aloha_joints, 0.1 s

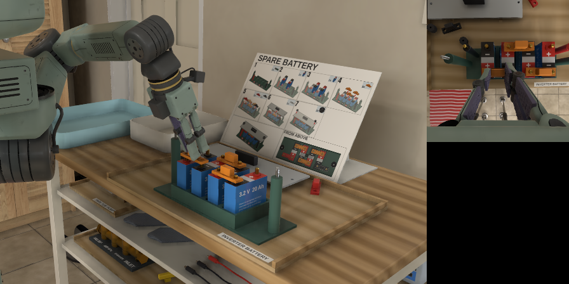R joints -59 106 55 142 77 96 -86, 551 -82 144, 41 -1 -91, -3 -100 0, 27. Torso joints 605. Base. Camera -85 -820 471, 65 69 -31, 73 -68 2
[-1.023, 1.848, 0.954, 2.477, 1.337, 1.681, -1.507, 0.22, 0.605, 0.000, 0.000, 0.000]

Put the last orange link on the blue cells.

[-1.031, 1.852, 0.992, 2.496, 1.359, 1.651, -1.514, 0.12, 0.604, 0.000, 0.000, 0.000]
